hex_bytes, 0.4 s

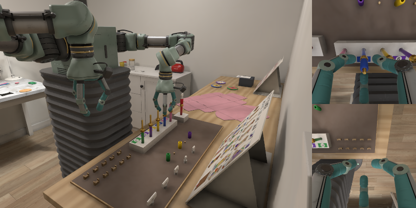R -196 216 540, 1 100 -1, -89 0 -46, 35, tips 0 -26 146, 22 13 146, -23 13 146. L 40 351 856, -1 100 -2, -4 -2 -100, 39, tips 0 28 147, 23 -14 147, -24 -14 147. Base. Camera 1274, 0 35 94, 100 0 0

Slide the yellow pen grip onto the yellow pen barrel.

800800800800800800C1080080080080080080080080080081683C6D5800800800B9A800800800800800800800800800800800800
